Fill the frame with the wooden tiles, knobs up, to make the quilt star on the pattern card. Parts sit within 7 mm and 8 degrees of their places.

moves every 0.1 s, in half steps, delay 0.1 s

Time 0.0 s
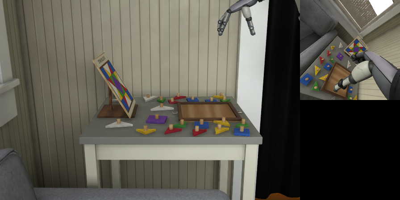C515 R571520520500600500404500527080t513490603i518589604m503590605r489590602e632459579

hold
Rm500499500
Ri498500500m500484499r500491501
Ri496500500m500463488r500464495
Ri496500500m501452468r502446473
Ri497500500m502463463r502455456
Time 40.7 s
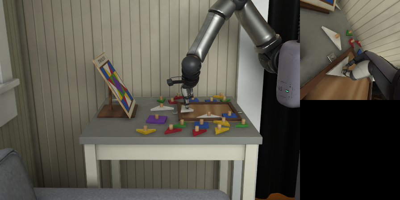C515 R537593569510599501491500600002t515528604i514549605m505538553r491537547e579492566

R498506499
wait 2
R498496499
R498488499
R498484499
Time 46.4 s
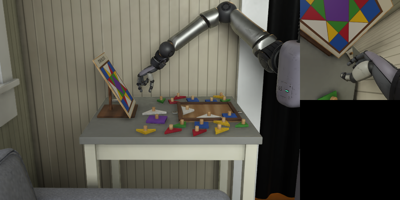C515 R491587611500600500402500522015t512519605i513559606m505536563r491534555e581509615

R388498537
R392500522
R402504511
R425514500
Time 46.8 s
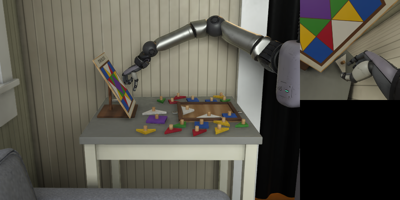C515 R475587616500600500402500521015t512519605i513559606m505536563r491534555e572519613

R448522496
R472524496
R489520496
hold
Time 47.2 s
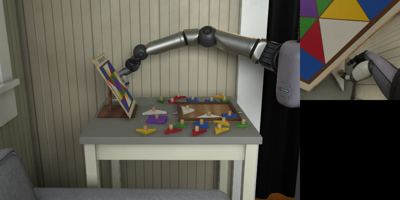C515 R467590616500600500402500521015t512519605i513559606m505536563r491534555e563530607

R501504498
hold
hold
hold
hold
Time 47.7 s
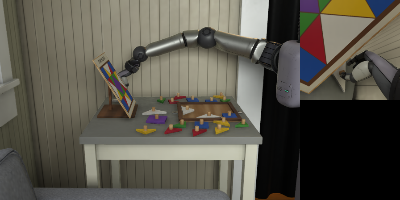C515 R466592616500600500402500521015t512519605i513559606m505536563r491534555e562531606

hold
hold
R503496499
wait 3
R510500502t500506500i500494500
R516504502
R516514502t500506500i500494500
R510522502t500505500i500494500
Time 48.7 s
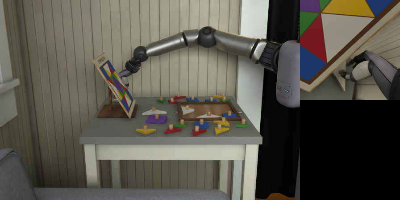C515 R468592616500600500402500521008t513524605i513554606m505536563r491534555e564530608

R504522500t500505500i501494500
R503516499t500505500i501494500
R503508499t500502499i500497499
Rt501506498i501494498m500500499
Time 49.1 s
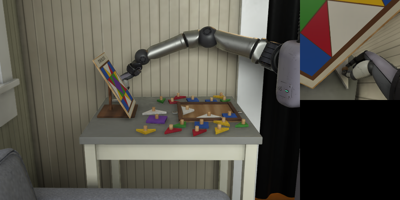C515 R468595616500600500402500521003t512527605i513550606m505536563r491534555e563530608

Rt501509497i501490496m500500497r500500497
hold
Rt501509497m500500497
R503496499m500500497r500500498
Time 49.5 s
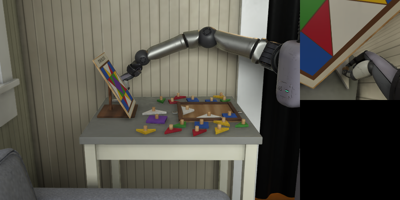C515 R468596616500600500402500521002t512528604i513549605m505536560r491534553e563531608

R503484499r500500498
R503468499
R511454500m500500497r500500498
R525448501e527466525
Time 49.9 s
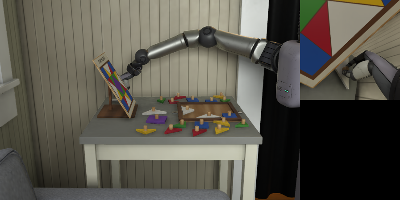C515 R469594616500600500402500521002t512528604i513549605m505536558r491534551e564530608

R553452500r500501498
R578460497m500500498r500501498
R600472484
R611482464
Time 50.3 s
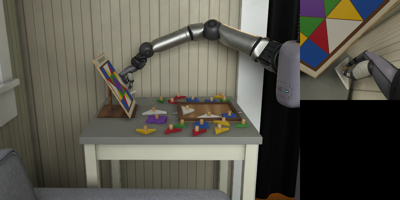C515 R475587617500600500402500521002t512528604i513549605m506537555r491534549e570522613

R606492437m500501498r500501499
R595496416e549422482
R576498398499498497500e528430459
R561500388499496497500e512440445
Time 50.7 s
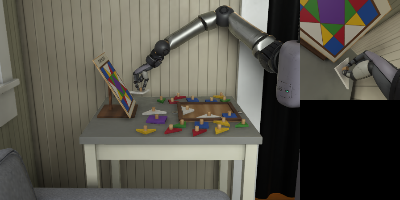C515 R492585608499600500402499521002t512528604i513549605m506537553r491535547e582508615

R549500379499494497500e502448432
R542500375500494500500e497454428
R542498375500492500500e497460428
R543498379500492500500e498464431
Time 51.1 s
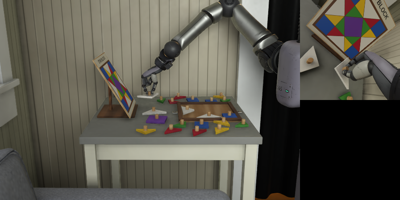C515 R501585587499600500402499518002t512528604i513549605m506538553r491536547e583497601

R545500395
R542500415498494499500
R530500447
hold
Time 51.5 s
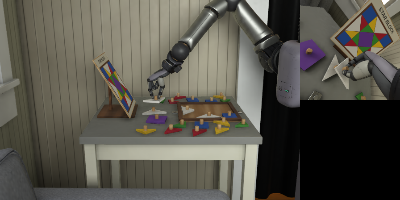C515 R507585572500600500401500514002t512528604i513549605m506538553r491536547e583493594

R508498490
hold
hold
hold
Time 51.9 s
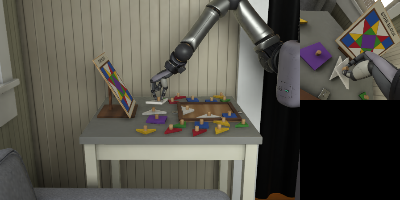C515 R509585568500600499401500513002t512528604i513549605m506538553r491536547e583492592

B499502496
B496509486
B492518471
R504496495502500501500 B488527457
